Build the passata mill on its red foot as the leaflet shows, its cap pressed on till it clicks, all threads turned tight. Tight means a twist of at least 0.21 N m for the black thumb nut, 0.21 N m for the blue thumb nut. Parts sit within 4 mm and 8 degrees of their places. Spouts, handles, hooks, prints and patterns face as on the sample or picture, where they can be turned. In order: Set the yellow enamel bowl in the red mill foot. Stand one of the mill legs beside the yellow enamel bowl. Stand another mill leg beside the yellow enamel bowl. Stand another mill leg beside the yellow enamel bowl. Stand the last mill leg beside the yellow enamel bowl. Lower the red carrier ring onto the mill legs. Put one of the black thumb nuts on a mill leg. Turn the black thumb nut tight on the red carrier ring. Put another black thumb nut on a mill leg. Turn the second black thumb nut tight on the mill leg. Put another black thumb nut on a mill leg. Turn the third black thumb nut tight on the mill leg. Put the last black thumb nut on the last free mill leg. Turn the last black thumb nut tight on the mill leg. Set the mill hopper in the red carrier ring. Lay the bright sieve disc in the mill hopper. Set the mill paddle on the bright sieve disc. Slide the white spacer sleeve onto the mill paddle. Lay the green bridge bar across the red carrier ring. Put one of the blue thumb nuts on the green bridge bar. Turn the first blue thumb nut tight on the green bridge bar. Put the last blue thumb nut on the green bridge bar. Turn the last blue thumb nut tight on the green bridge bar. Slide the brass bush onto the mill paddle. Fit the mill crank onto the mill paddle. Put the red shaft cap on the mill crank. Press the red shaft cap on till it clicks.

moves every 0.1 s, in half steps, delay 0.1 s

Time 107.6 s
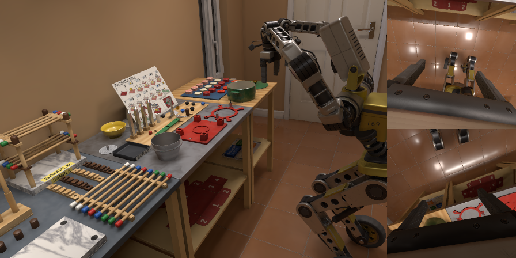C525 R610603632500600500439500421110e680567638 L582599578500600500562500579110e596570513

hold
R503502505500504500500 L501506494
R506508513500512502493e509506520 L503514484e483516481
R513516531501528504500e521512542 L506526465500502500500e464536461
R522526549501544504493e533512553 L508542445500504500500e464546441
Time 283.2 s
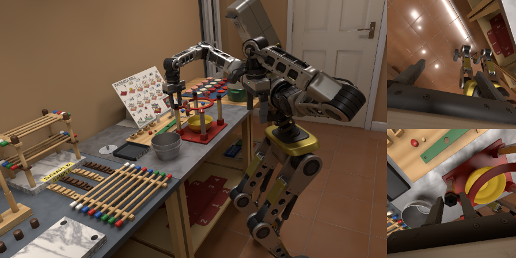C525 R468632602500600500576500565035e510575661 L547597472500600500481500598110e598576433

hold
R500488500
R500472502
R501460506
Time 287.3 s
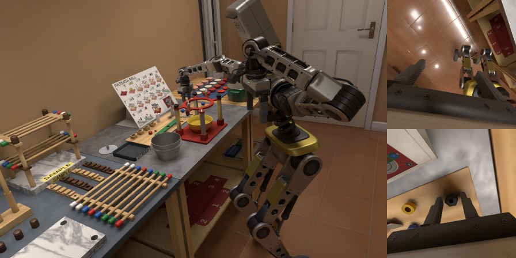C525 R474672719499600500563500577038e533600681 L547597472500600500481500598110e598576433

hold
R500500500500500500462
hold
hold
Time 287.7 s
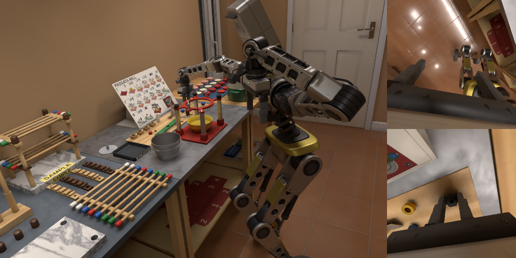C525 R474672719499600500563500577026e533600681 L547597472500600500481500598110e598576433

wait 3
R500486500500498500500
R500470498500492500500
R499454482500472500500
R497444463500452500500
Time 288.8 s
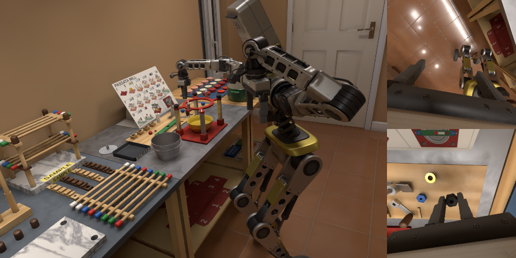C525 R473656706499600501520500598026e542603683 L547597472500600500481500598110e597576433

R489450403496428499500
R490450401498426500500
R494452399498426500500
R496454400498426498500
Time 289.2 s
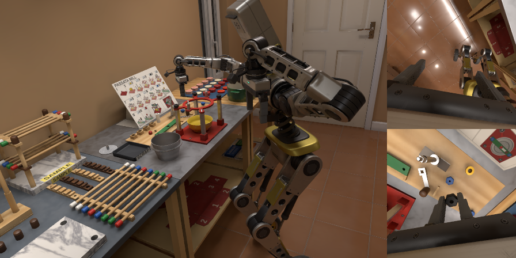C525 R471644685499600500465499593026e542603683 L547597472500600500481500598110e597576433

R500456398498426498500
R504458397498426500500
R510458398498426500500
R514460399500426498500
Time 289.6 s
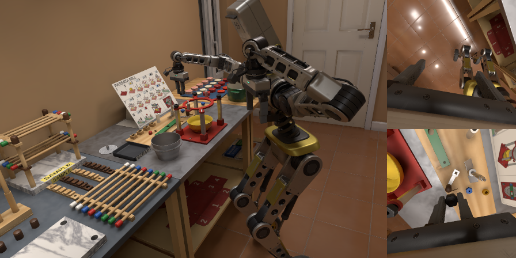C525 R471634662499600500419500559026e538600682 L547597472500600500481500598110e597576433

R516464399500424498500
R521466398498424500500e468474484
R526468399498426500500e468468484
R532470400498426500500e463464479
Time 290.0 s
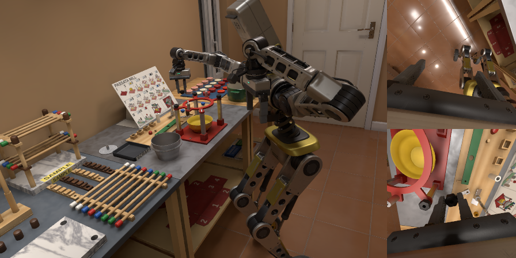C525 R475626640500600500400500504026e530595679 L547597472500600500481500598110e597576433

R537474399498426498500e462464477
R541478400498426500500e460462472
R544480402498428500500
R546480403498428500500
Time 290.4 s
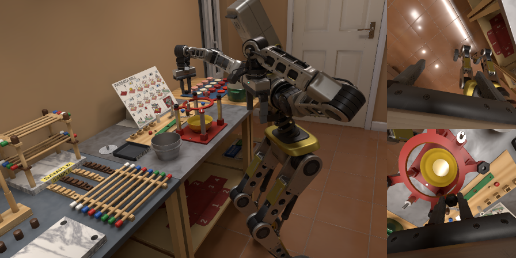C525 R484620618500600501414500449026e522587674 L547597472500600500481500598110e597576433

R546482401498428498500
R546484401498428498500e451452444
R545492409498428500500
R539502418498430500500
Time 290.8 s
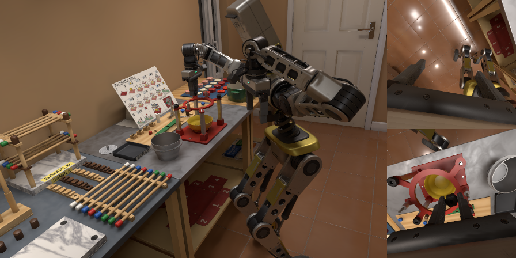C525 R494616596500600501455501411026e512577664 L547597472500600500481500598110e597576433

R526522444498442498500
R513536472498460498500
R504538489498480500500
R501534496
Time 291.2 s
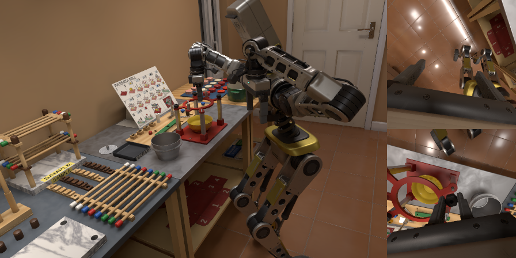C525 R500619584501600501494501400026e504575655 L547597472500600500481500598110e597576433

R498520500
hold
hold
hold
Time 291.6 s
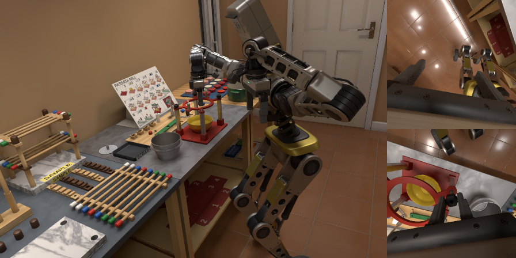C525 R501624583500600500500500400026e503577655 L547597472500600500481500598110e598576433

R500504500
R502510500e502498500
R502516500e502500502
R500520500e500506502
R500524500
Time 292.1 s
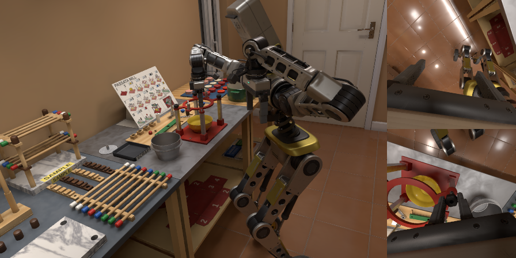C525 R501626583500600500500500400026e503577655 L547597472500600500481500598110e598576433

R500522500
R500514500
hold
hold
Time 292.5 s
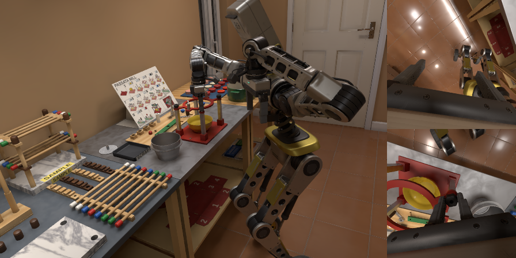C525 R501631583500600500499500400026e503578655 L547597472500600500481500598110e597576433

R500502500500534500500
R500502500500572500500
R500502500500594500500e506486501
R500502502500604500500
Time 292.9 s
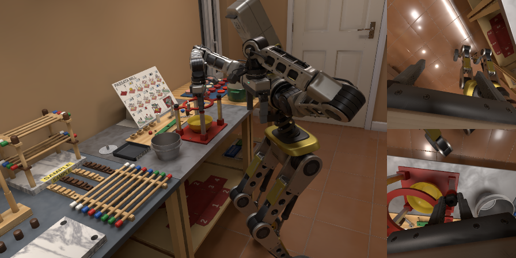C525 R501631583500600500473500404026e503578655 L547597472500600500481500598110e597576433

R500502502502608500500
R500502502502608500500e504486499
R500502502500610500500
R500502502500610500500e508484499
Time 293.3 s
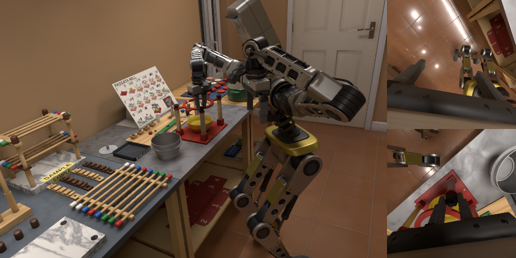C525 R501631583500600500417500444026e504575655 L547597472500600500481500598110e598576433

R500502502502608500500
R502502502502608500500
R502502502500610500500e509484497
R502502502500610500500
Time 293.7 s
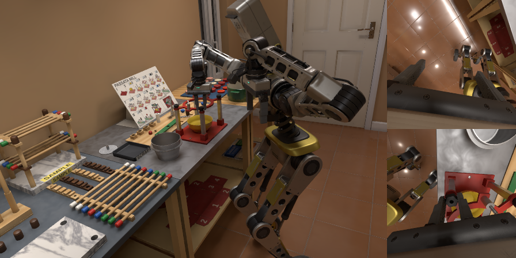C525 R500631583500600500406500533026e506572655 L547597472500600500481500598110e597576433

R502502500502608498500
R502502500502608498500e505482495
R502502500500610500500
R502502500500610500500e509480496
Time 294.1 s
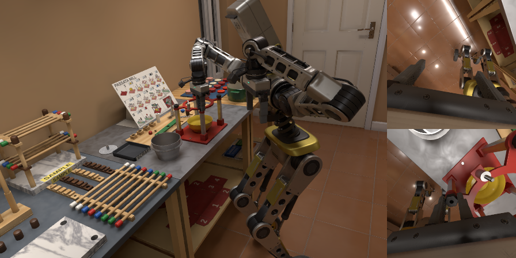C525 R500631583500600500462500592026e507568655 L547597472500600500481500598110e597576433

R502502500500608498500
R502502500500608498500
R502502500500608500500e510480492
R502502500502608500500
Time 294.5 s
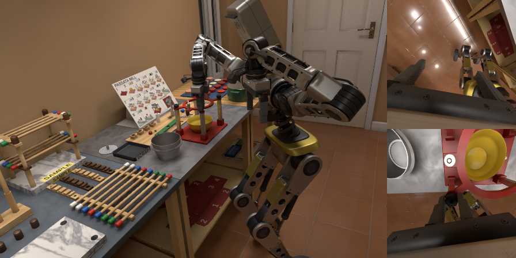C525 R500631583500600499543501590026e509565654 L547597472500600500481500598110e597576433

R502502500500598498500
R500502500500582498500e509482494
R500502500500548498500
R502502498500516500500
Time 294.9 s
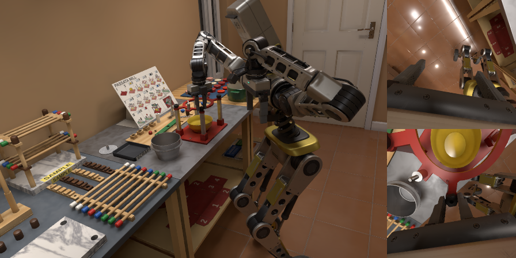C525 R500631583500600500592500539026e512560653 L547597472500600500481500598110e597576433

hold
R500502500
R500502500500500498510
hold
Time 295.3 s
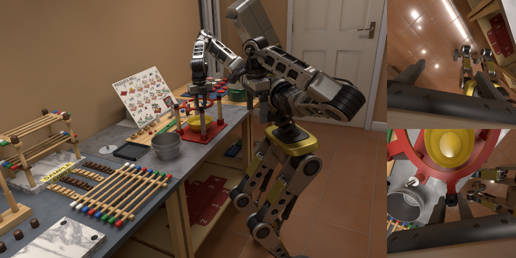C525 R501631583499600500595501532026e512559653 L547597472500600500481500598110e597576433

hold
hold
R500500500500492500500
R500500500500462500500
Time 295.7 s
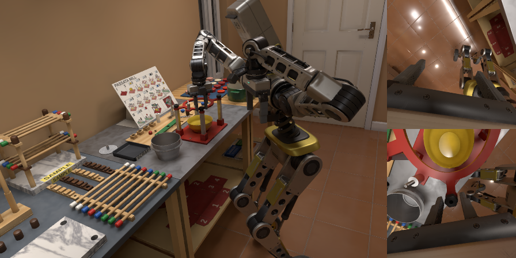C525 R501631583500600500595500531036e512560653 L547597472500600500481500598110e597576433

R500500500500430500500
R500500500500408500500
R500500500500396500500e491516504
R500500500500392500500
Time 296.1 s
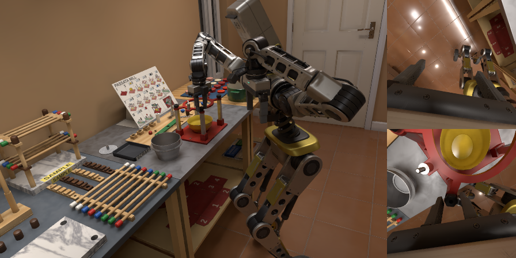C525 R501631583500600500570500571036e510563653 L547597472500600500481500598110e597576433

R500500500498392500500
R500500500500392500500e493516505
R500500500500392500500
R500500500500392500500
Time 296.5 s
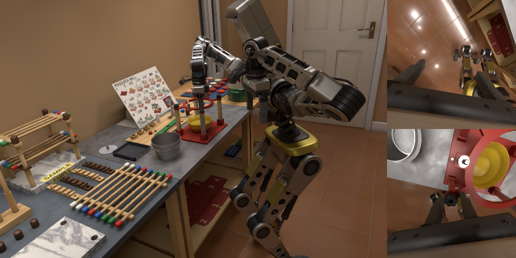C525 R501631583500600500495500600036e508567655 L547597472500600500481500598110e598576433

R500500500500392500500e493514503
R500500500500390500500
R500500500500390500500
R500502500500392500500e494514501
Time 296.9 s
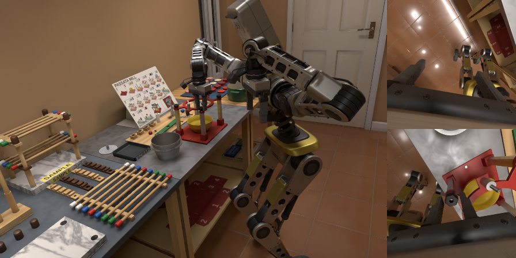C525 R501631583500600500423500563036e506570655 L547597472500600500481500598110e597576433

R500502500500392500500
R500500500500390498500
R500500500500392498500e494512501
R500500500500392500500
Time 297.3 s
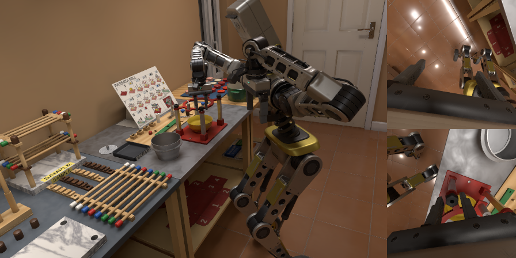C525 R501631583500600500401500485036e505574655 L547597472500600500481500598110e597576433

R500500500500390500500
R500500500500392500500e496512501
R500500500498392500500
R500500500500390500500e496510501
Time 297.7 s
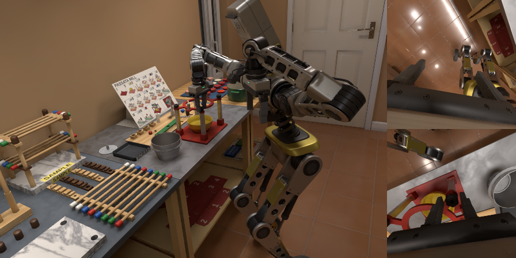C525 R501631583500600500444500417036e503577655 L547597472500600500481500598110e598576433

R500500500500392500500
R500500500500392500500
R500500500500392500500e496512499
R500500500500402500500
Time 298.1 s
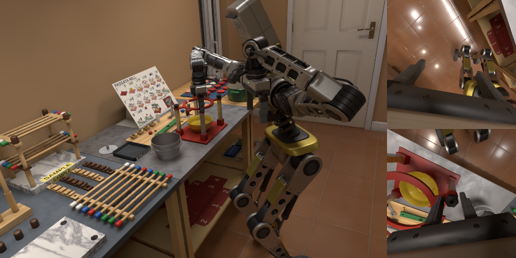C525 R501631583500600500524500403036e502580655 L547597472500600500481500598110e598576433

R500500500500416500500
R500500500500450500500
R500500500
hold
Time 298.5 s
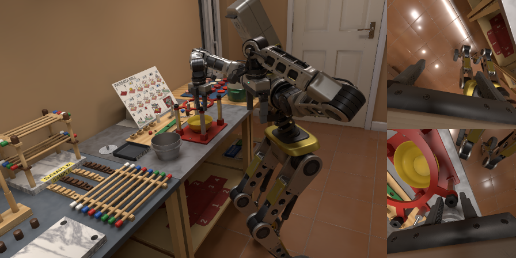C525 R501631583500600500575500433036e502582655 L547597472500600500481500598110e597576433

hold
R500500500502500500476
hold
hold
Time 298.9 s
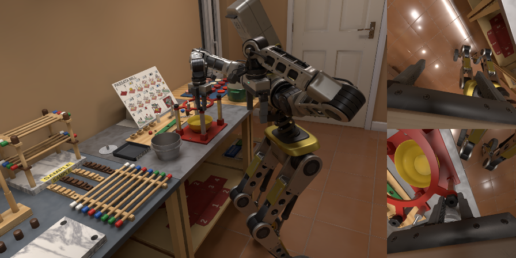C525 R501631583500600500575501434027e502582655 L547597472500600500481500598110e598576433

hold
R500500500500514500500e504492503
R500500500500536500500
R500500500500564500500
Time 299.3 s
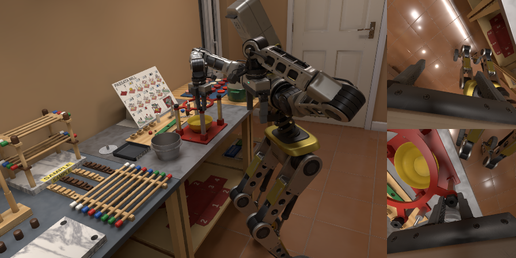C525 R501631583500600500572500431027e502581655 L547597472500600500481500598110e597576433

R500500500500590500500
R500500500500604500500e506486501
R500500500500608500500
R500500500500608500500
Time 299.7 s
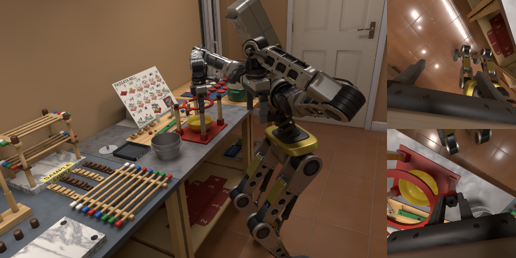C525 R501631583500600500507500400027e503579655 L547597472500600500481500598110e597576433

R500500502500608500500e506486501
R500500502500608500500
R500500500502610500500
R500500502502610500500e505484497
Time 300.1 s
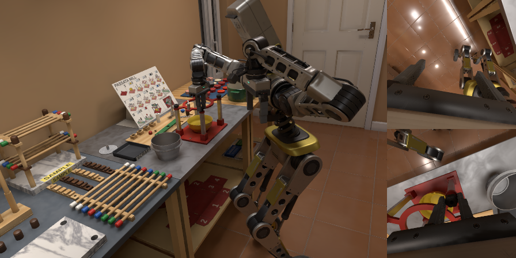C525 R501631583500600500432500427027e504577656 L547597472500600500481500598110e598576433

R500500502500608500500
R500500502500608500500e508484499
R502500502502610498500
R502500502502610500500
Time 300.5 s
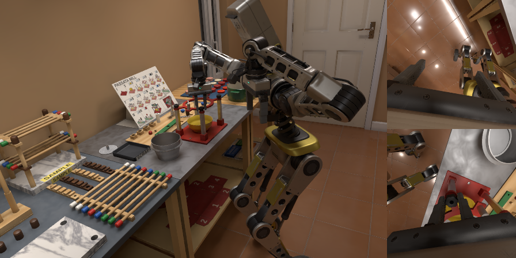C525 R500631583500600499400500502027e505574655 L547597472500600500481500598110e598576433

R502500502500608500500e507486497
R502500502500608500500
R502500500502608498500e507480495
R502500500502608498500
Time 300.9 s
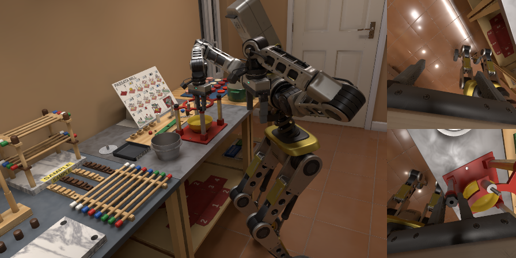C525 R500631583500600499434500575027e506571655 L547597472500600500481500598110e597576433

R502500500500610500500
R502500500500610500500e509480497
R502500500502608500500
R502500500502608500500
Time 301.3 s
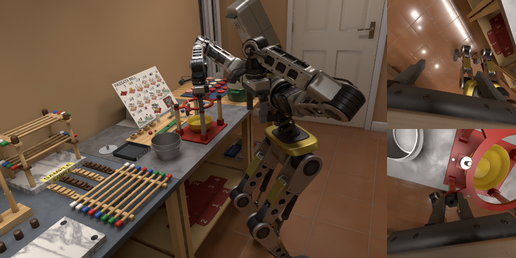C525 R500631583500600500512500599027e508567655 L547597472500600500481500598110e597576433

R502500500500608500500e511480494
R502500498500596500500
R502500498500576498500
R500500498500550498500
